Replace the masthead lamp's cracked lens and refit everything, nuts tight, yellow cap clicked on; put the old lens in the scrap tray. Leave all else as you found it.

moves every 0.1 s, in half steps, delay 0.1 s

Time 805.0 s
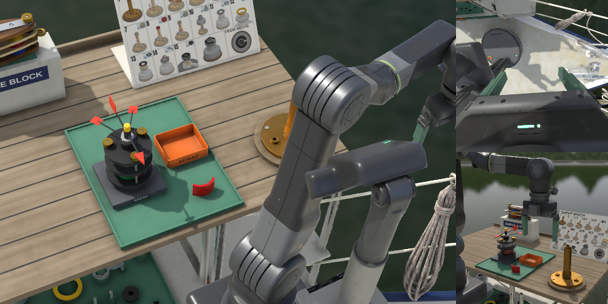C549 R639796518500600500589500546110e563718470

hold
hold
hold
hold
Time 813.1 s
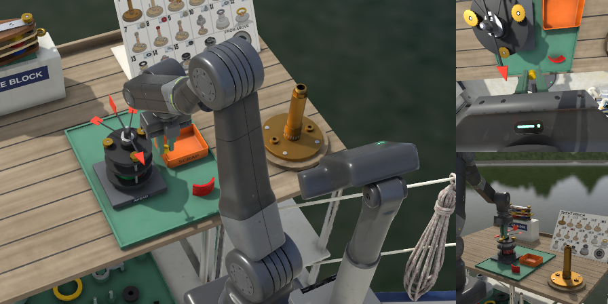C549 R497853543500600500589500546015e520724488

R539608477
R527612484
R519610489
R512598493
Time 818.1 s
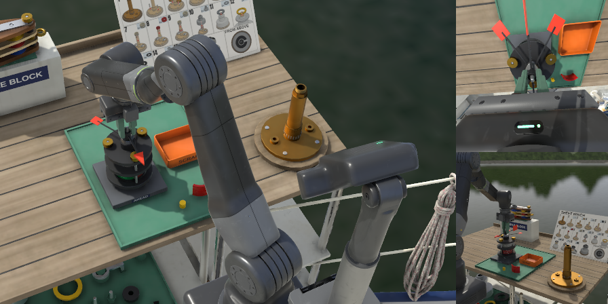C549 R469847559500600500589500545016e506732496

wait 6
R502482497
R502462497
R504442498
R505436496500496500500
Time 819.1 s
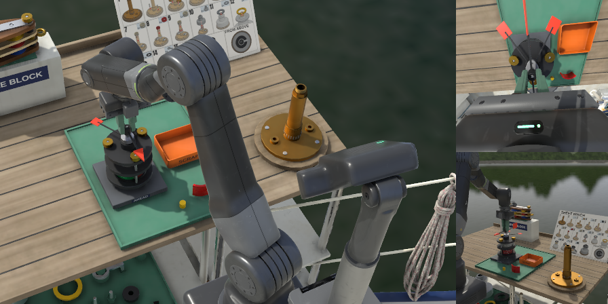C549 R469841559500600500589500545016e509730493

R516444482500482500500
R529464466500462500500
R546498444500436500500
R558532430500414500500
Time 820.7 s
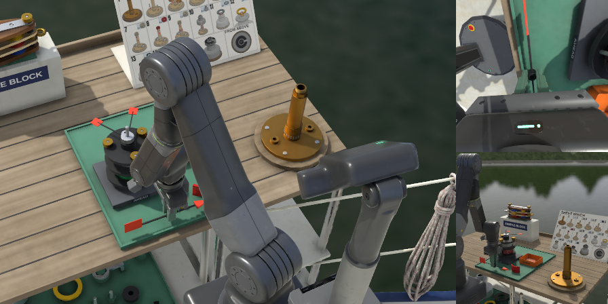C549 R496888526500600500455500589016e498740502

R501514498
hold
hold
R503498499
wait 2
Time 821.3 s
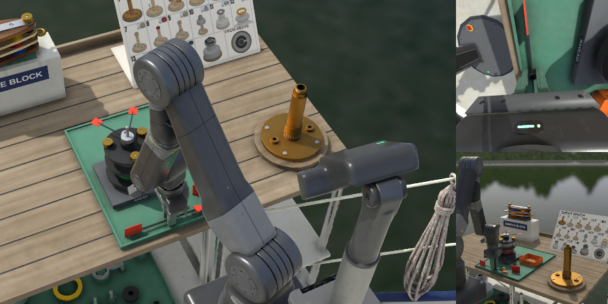C549 R496890526500600500455500589016e496741503

R501500498500500500516
hold
hold
hold
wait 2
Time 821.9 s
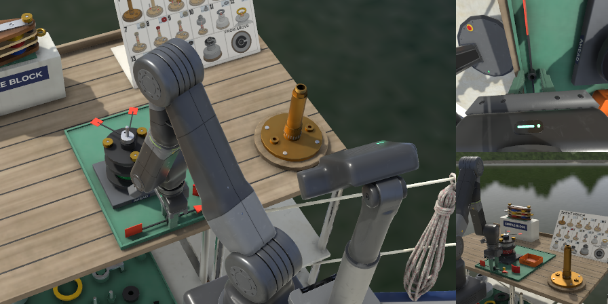C549 R496890526500600500455500589032e496741503

R501486498
R501464498
R498436503500512500514
R490414512500534500500
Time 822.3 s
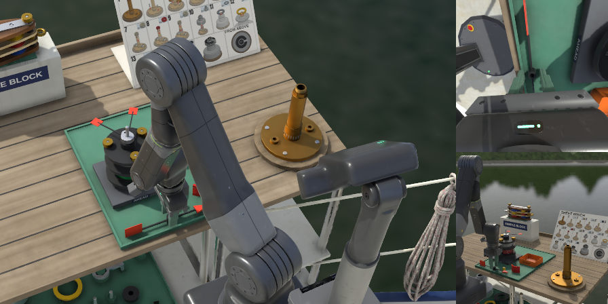C549 R496885526500600500456500590032e501736498

R478404526500558500500
R468402539500574500500
R459404552500586500500
R453408558500592500500
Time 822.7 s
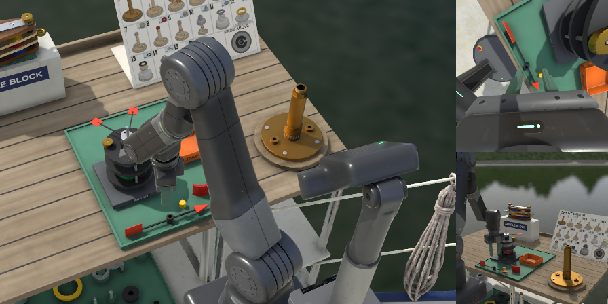C549 R490864533500600500500500600046e513727488

R448414562500594500500
R444420564500594500500
R445426567500588500500
R445432567500578500500
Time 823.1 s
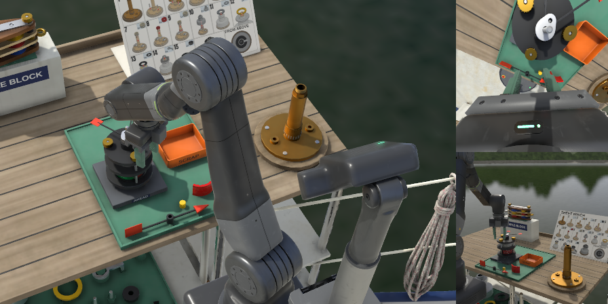C549 R479846547500600500564500577046e514726488

R450448558502560501500
R463472543502540501500
R479502525500520500500
R493534510499508502500
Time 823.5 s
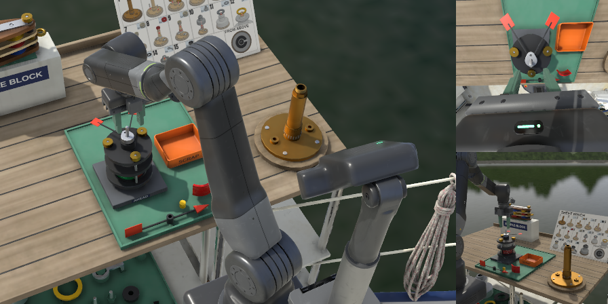C549 R469837558501600500589499546046e510729492

R501554503
R503560499502500501500
R501548498
R502532497
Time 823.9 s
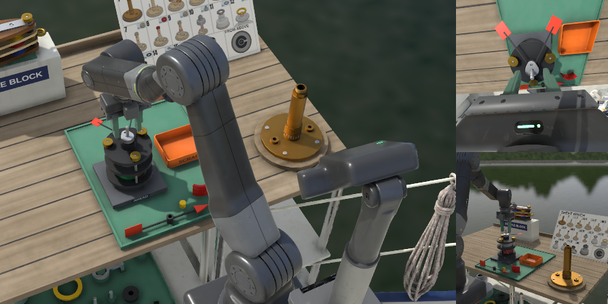C549 R469849559500600500589500545046e506733497

R502516497500500500460
R501506498500500500460
R501500498500500500460
R503498499500500500464
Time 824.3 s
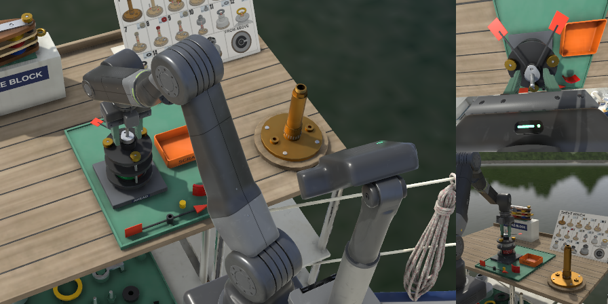C549 R469852559500600500589500545031e505734498

hold
hold
R501498498
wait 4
R501486498
R501472498
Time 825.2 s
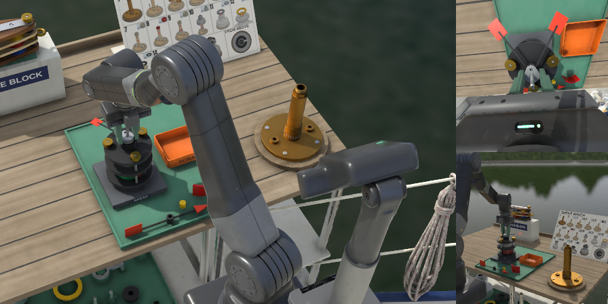C549 R469852559500600500589500545030e505733497

R501456498
R501448498
R501444498
R502448501
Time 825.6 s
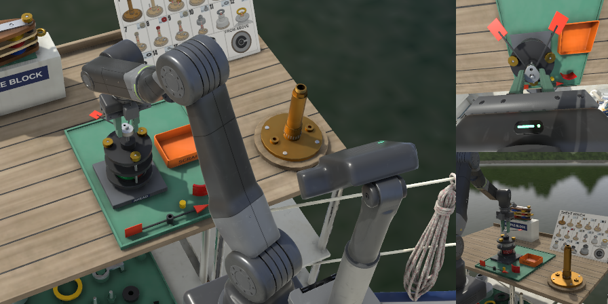C549 R469842559500600500589500545030e509730493

R501466517
R501492539502500501500
R498526565
R496554583503500502500
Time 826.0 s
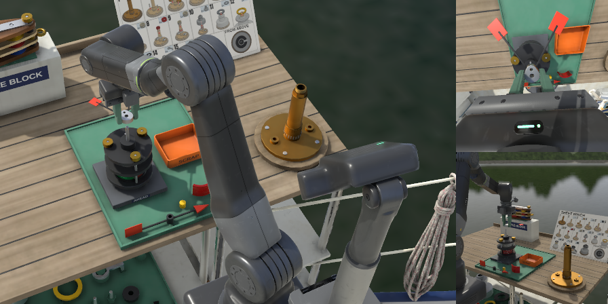C549 R468838565500600500589500545030e508732498

R495574592503500502500
R496582590505500503500
R496586586506500502500
R497590582506500502500
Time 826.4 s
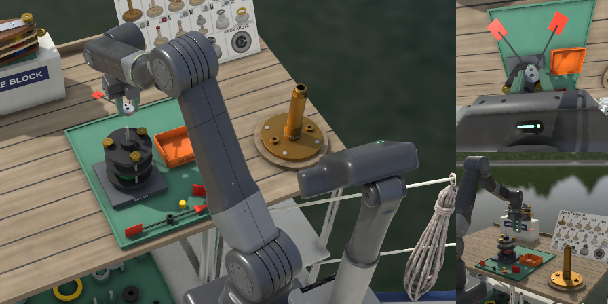C549 R467854584499600502589500545030e501746514

R497596574505500503500
R498602565505500503500
R499600549
R498594532504500501500
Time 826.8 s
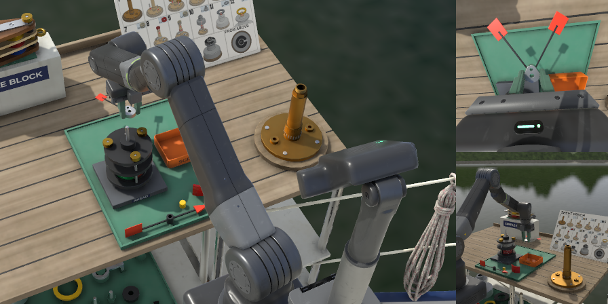C549 R466878600497600505589500545030e496763528

R500574514
R501552503502500501500
R501532498
R501520498
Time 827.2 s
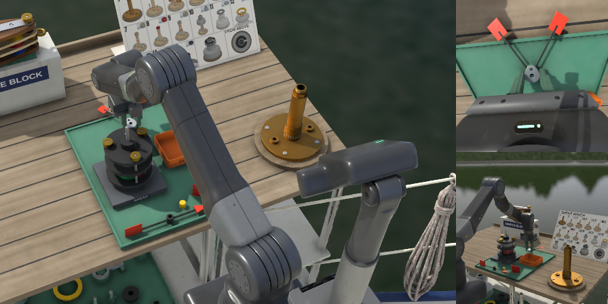C549 R466890603497600506589500545030e493772533

hold
hold
R501498498
hold
R501498498500500500516
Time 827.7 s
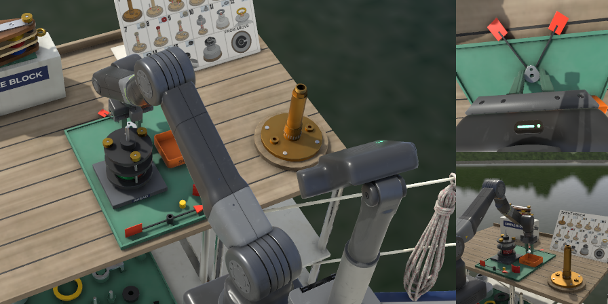C549 R466892603497600506589500545030e493772533

R501498498
hold
hold
hold
hold
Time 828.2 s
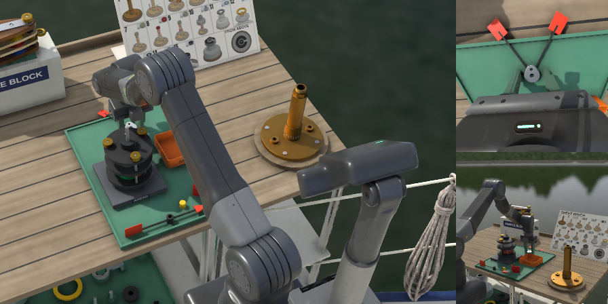C549 R466892603497600506589500545046e493773533

R501494498
R501476498
R501450498500506500487
R503424495500542500500
R505408489498582499500
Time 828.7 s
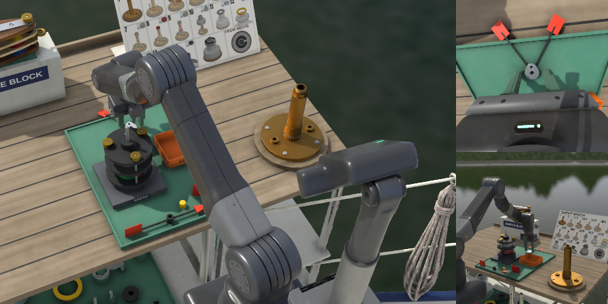C549 R466882602498600506594500533045e495767530

R506408483497604501500
R510418478497610501500
R512426470496612502500
R511432464496612502500
